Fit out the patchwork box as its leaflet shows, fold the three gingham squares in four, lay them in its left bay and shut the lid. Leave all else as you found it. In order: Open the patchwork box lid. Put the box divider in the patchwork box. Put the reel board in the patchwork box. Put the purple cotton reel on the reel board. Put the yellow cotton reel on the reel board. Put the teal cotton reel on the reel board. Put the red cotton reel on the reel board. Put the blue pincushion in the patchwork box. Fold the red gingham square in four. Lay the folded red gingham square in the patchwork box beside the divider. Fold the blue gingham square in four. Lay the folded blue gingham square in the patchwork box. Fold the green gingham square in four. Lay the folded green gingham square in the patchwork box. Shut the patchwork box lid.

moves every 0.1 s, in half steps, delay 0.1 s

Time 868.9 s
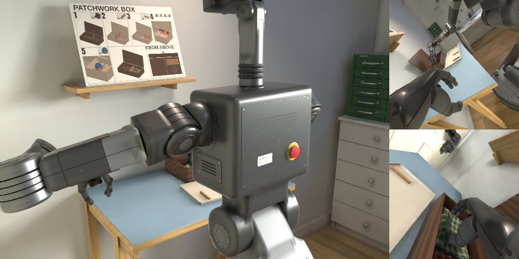C515 R505635611463593493420464452050t515514624i524579625m506579625r490540566l479539560e590598571 L428617494519597515423524440040t515481624i524426625m506425625r490460566l479461559e420565403

R508502488
R507504490
R504508493
R504510496
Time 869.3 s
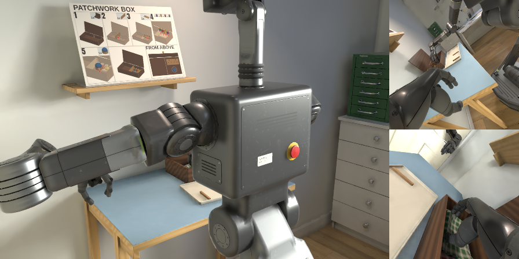C515 R506635609463593493420464452050t515514624i524579625m506579625r490540566l479539560e592599570 L428617494519597515423524440040t515481624i524426625m506425625r490460566l479461559e420565403

R503510497
R501510499
R501508499
hold
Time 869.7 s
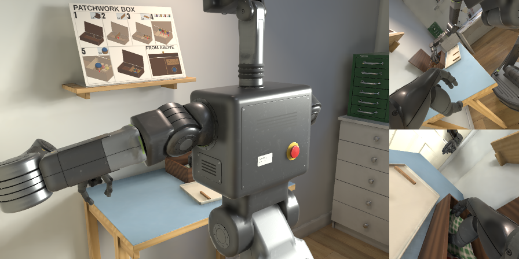C515 R507638608463593493420464452050t515514624i524579625m506579625r490540566l479539560e592600569 L428617494519597515423524440040t515481624i524426625m506425625r490460566l479461559e420565403

hold
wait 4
R503496500
R503492500
R503486500
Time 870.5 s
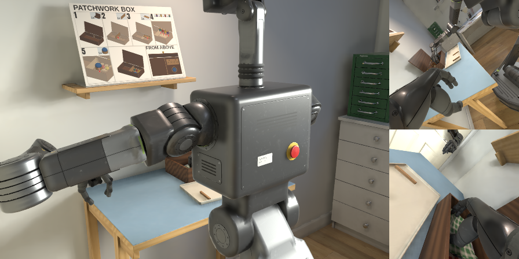C515 R507639608463593493420464452050t515514624i524579625m506579625r490540566l479539560e592600569 L428617494519597515423524440040t515481624i524426625m506425625r490460566l479461559e420565403

R500480500
R500476500
R501472499
R503470500
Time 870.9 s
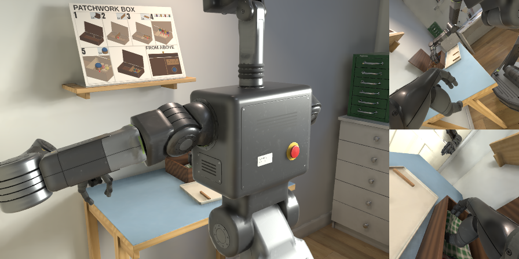C515 R507634608463593493420464452050t515514624i524579625m506579625r490540566l479539560e593599569 L428617494519597515423524440040t515481624i524426625m506425625r490460566l479461559e420565403

R501470501
R500472503
R496470504
R492472506
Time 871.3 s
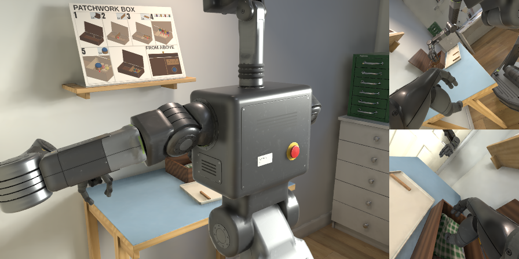C515 R506628608463593493420464452050t515514624i524579625m506579625r490540566l479539560e594597570 L428617494519597515423524440040t515481624i524426625m506425625r490460566l479461559e420565403

R489474509
R489480512
R488482513
R486484515
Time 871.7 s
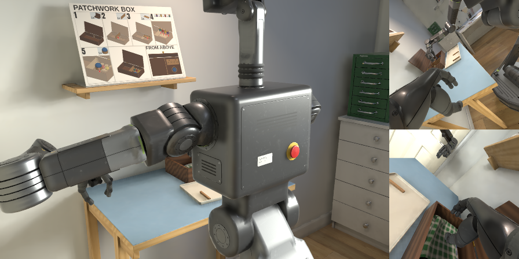C515 R504624610463593493420464452050t515514624i524579625m506579625r490540566l479539560e591595572 L428617494519597515423524440040t515481624i524426625m506425625r490460566l479461559e420565403

R485486516
R484488518
R484490520
R485492519
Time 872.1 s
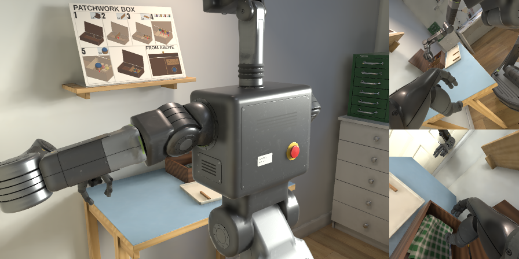C515 R500621614463593493420464452050t515514624i524579625m506579625r490540566l479539560e586593574 L428617494519597515423524440040t515481624i524426625m506425625r490460566l479461559e420565403

R486494517
R492496512
R495498506
hold
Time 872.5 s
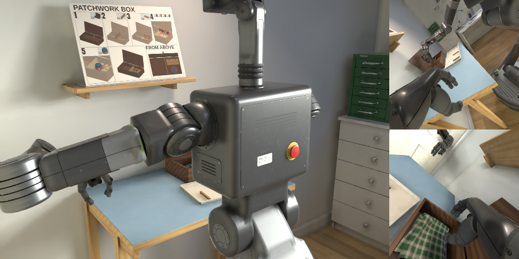C515 R498621617463593493420464452050t515514624i524579625m506579625r490540566l479539560e581590576 L428617494519597515423524440040t515481624i524426625m506425625r490460566l479461559e420565403

R501498501
hold
hold
R503496497500502500500
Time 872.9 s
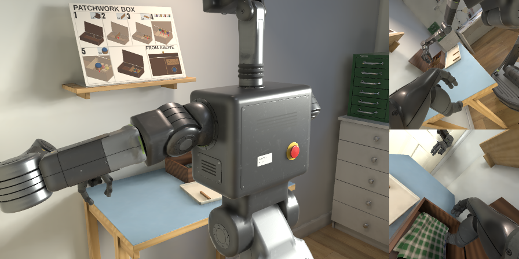C515 R497621618463593493420464452050t515514624i524579625m506579625r490540566l479539560e580590576 L428617494519597515423524440040t515481624i524426625m506425625r490460566l479461559e420565403

R506494497499504501500
R510490495497506503500
R512486493499508504500
R515480490499512504500e539508493
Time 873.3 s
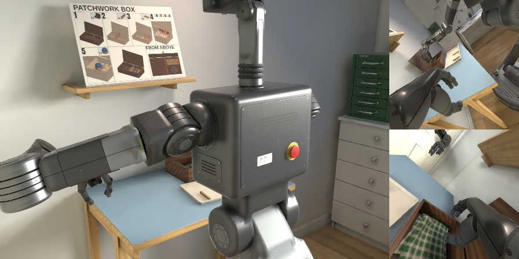C515 R498619617462592493418463455050t515514624i524579625m506579625r490540566l479539560e582591576 L428617494519597515423524440040t515481624i524426625m506425625r490460566l479461559e420565403

R517476488497514506500e546508491
R519472488495518509500
R521470487495520509500
R522466488495522509500
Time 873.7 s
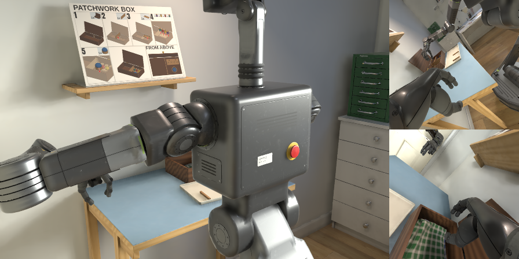C515 R501615615458591496416459464050t515514624i524579625m506579625r490540566l479539560e591593574 L428617494519597515423524440040t515481624i524426625m506425625r490460566l479461559e420565403

R522466488493524510500
R520466491493524510500
R517468494493524510500t500504500i500497500m500497500
R514468497493524510500t500506500i500495500m500495500
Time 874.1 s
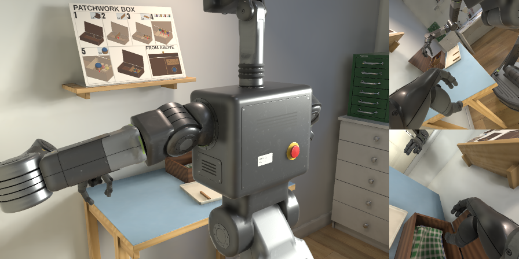C515 R505608613452587500414452481050t515514624i524579625m506579625r490540566l479539560e602595570 L428617494519597515423524440040t515481624i524426625m506425625r490460566l479461559e420565403

R513470498493524510500i500495500m500495500
R510470501496524510500t500504500i500495500m500495500
R509470505500526508500t500501500i500499500m500499500
R506470508500526508500t501507499i499497499m500497499r500500498l500501498
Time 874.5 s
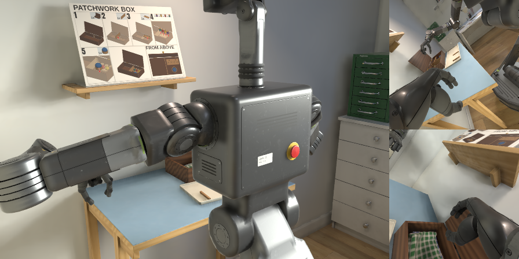C515 R507601613445583507416445500038t515521624i524573625m506573625r490540566l479539560e610595567 L428616494519597515423524440040t515481624i524426625m506425625r490460566l479461559e420565403

R505470510500526508500t500499500i499500500m500499500r500500499l500501500
R503472511500526508500t500505500i500497500m500497500l500500499
R502474513502526507500t500499501i501500501m500499501r500500501l500500501
R499474516500526508500t500504500i500499500m500498500
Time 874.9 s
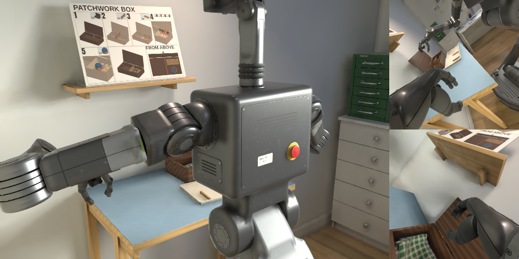C515 R508595616443580518421440516033t515524624i523571625m506571625r490540565l479539559e615594565 L428616494519597515423524440040t515481624i524426625m506425625r490460566l479461559e420565403

R498474517500526508500t500498500m500501500l500500501
R496474519500526508500
R495474517500526508500m500501500
R494478519500526508500
